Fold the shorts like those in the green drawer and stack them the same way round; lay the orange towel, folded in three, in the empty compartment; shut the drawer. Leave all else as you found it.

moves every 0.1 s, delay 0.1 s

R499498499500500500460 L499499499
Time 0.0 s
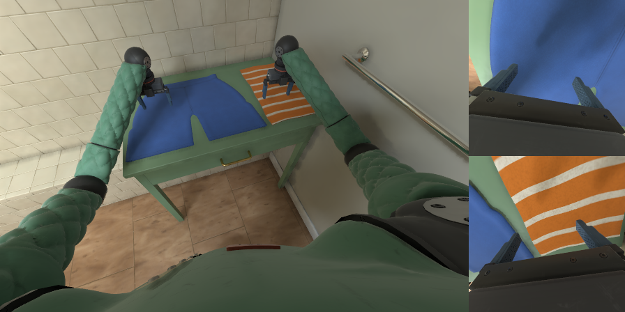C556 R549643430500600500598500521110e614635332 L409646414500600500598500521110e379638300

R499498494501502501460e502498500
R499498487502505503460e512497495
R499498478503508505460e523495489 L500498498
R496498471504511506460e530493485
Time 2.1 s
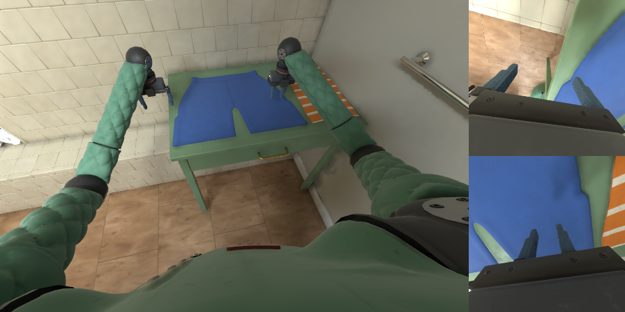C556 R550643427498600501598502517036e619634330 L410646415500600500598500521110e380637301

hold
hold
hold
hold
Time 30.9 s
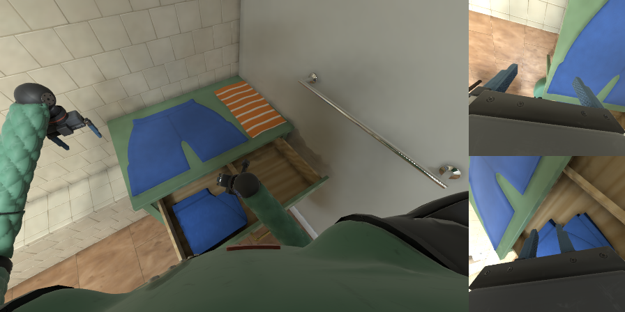C556 R486681336458578546588547501036e595679227 L345646360500600500585500553110e339637243

R483499491500495500500 L480498471500496500500 B504497479
R484499491500496501500 L481498471500496500500 B504497480
R485499492500497501500 L482498474500496500500 B504497482
R485499492500497500500e491504509 L484498475500496500500 B504498482
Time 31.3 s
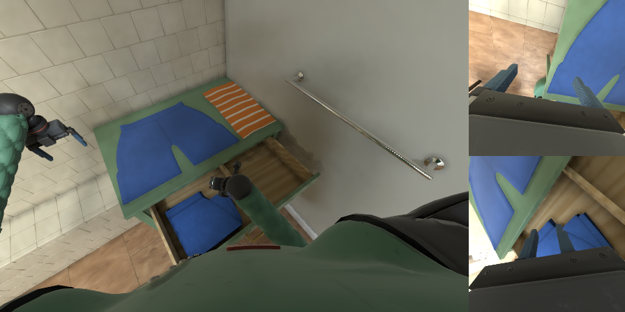C556 R478681332455578544588547507036e592680229 L336646348500600500581500558110e336635230

R487499493500496500500e492503510 L485499476500497501500 B503498483
R488499494500497500500e492503507 L487499479499497501500 B503498486
R490499493500497500500e492502505 L489497480499497500500 B503498487
R492499494e493502504 L491498483500498500500 B502499489
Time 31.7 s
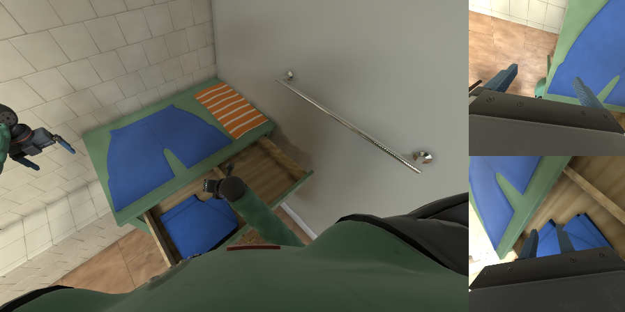C556 R472681330453578541588547511036e589681231 L329646339500600500578500562110e333633220

R493499495500498500500e493502504 L493499486500498500500 B502499490
R494498495 L494498488 B502499492
R496498497500499501500 L496498491500499500500 B501499494
R497499498 L497498493 B501499496
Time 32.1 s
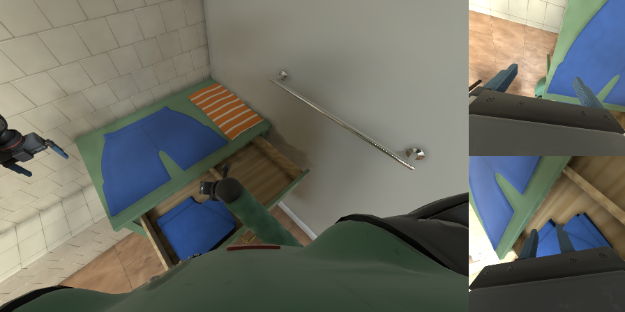C556 R469681328452578540588547513036e587681231 L326647333500600500577500564110e333632215

L499498495 B501500497
hold
hold
hold
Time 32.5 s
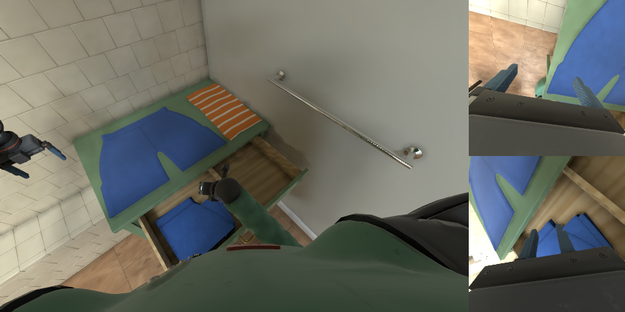C556 R468681328452578540587547513036e587681231 L325646332500600500576500564110e333631213

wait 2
L502499500
L503500503
L504501506500501499500
L506503508e499499508
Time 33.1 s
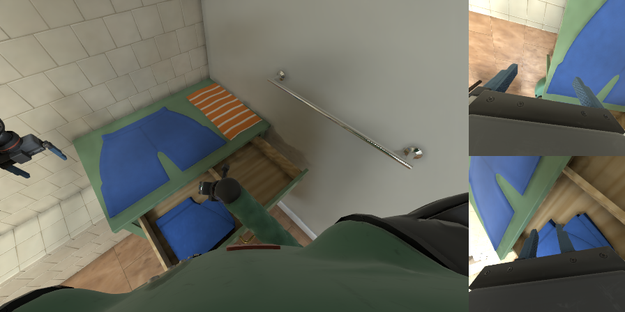C556 R468681328452578540587547513036e587681231 L325647333500600500576500564110e333631214

L507504511500501498500e498497510
L508504513501502498500e498498512
L510506515501502498500e499499514
L512508518500502498500e499499517
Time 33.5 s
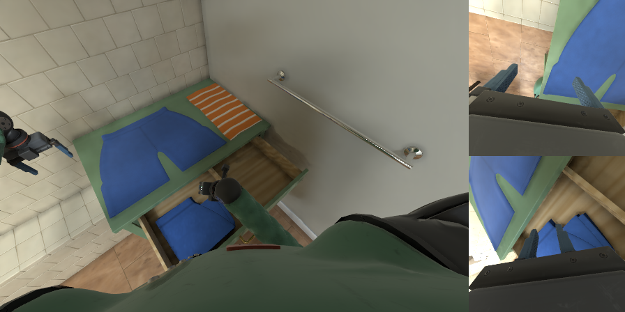C556 R468681328452578540587547513036e587681231 L328650338503600500578497562110e332631219

L513508520500502497500e499497520
L514509522501502497500e498497521
L514509523501502497500e498496521
L515510525500503497500e499496524
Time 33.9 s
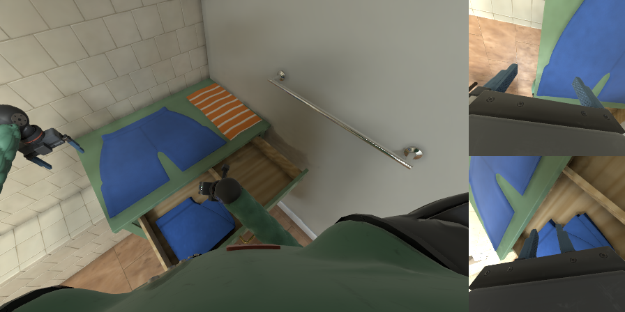C556 R468681328452578540587547513036e587682231 L333654348507600500580494560110e331629227

L515510525500503497500e499494525
L516511525500502497500e499494525
L516511526500502498500e498492526
L516511527500502498500e498491528
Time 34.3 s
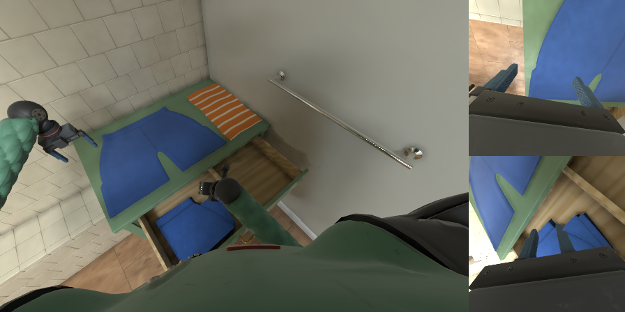C556 R468681327452578540587547513036e587681231 L339659358511599499581491557110e331627234

L514511527500502498500e499490528
L513510527500501498500e499489528
L512509525500501499500e499488527
L510509524500501499500e499487527
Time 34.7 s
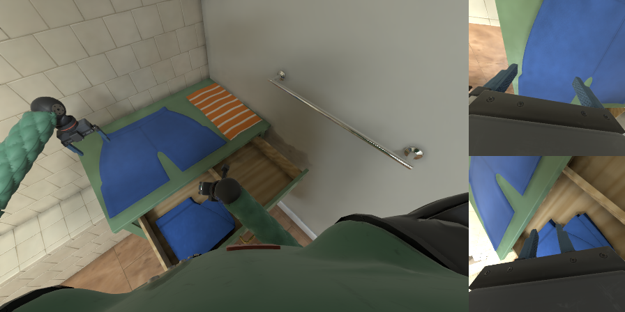C556 R468681327452578540587547513036e587681231 L344665370514599498583490555110e329622245

L508509524e499485527
L506508523e499484527
L503507521500500500500e499483527
L500506520500499501500e499482527
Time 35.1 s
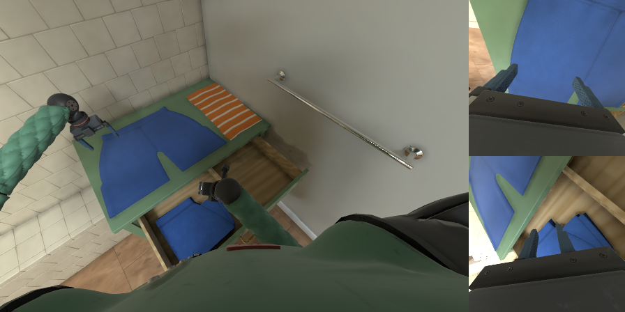C556 R468681327452578540587547513036e587681230 L348670380515599497583489555110e328616256

L497505519e500482525
L495504518500499502500e501482524
L493502517500498502500e501482524
L491501516500498502500e501482522
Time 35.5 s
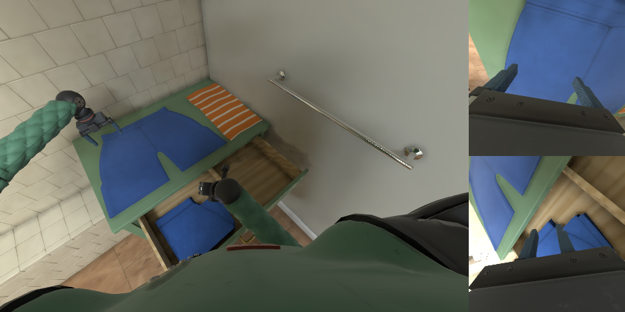C556 R468681327452578540587547513036e587681230 L346674390513599496582491556110e327605267

L488500514501498503500e500481521
L487499513501498503500e501482519
L485497512501497503500e502484520
L484496511501497503500e502484518
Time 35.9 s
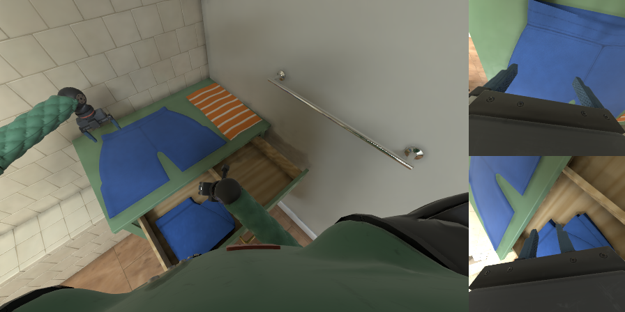C556 R468681327452578540587547513036e587681230 L341675395510599497581494558110e326598272

L483496509501498503500e502485517
L483495508501498503500e502485516
L484494507501497503500e502485515
L484493507501497503500e503488513
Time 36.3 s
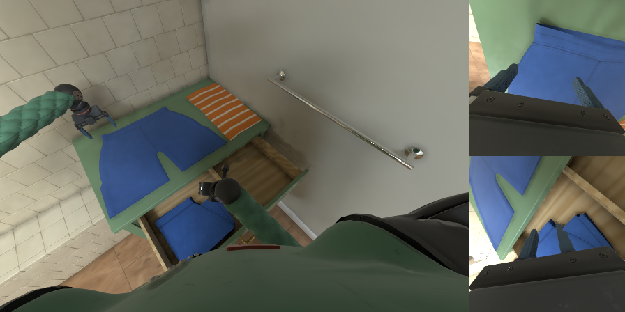C556 R468681327452578540587547513036e587681230 L333674400506600498579496561110e326590277

L486493505501498503500e503490512
L488494504501498503500e503491511
L489494503e504494510
L491494502501499502500e504497510
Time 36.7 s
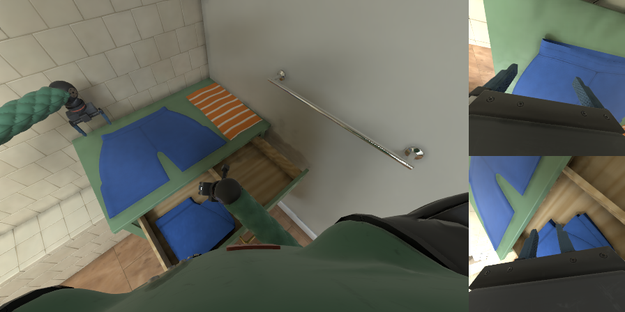C556 R468681327452578540587547513036e587681230 L327672403502600499577499564110e325584280

L493496501e504498509
L497497501500499501500
hold
L501498499
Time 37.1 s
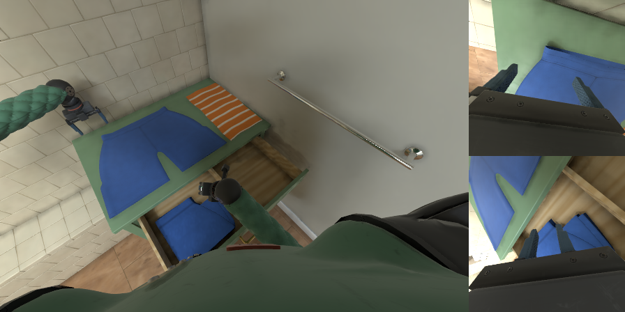C556 R468681327452578540587547513036e587681230 L323671404500600500576500565110e325582281

hold
hold
hold
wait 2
L503496499
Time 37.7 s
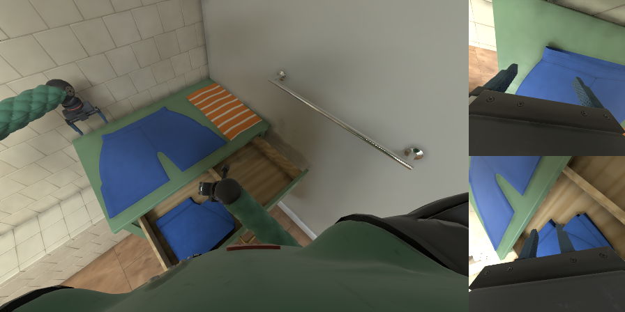C556 R468681327452578540587547513036e587681230 L323671404500600500576500565110e325582281

L503495499
hold
hold
hold
Re502501512
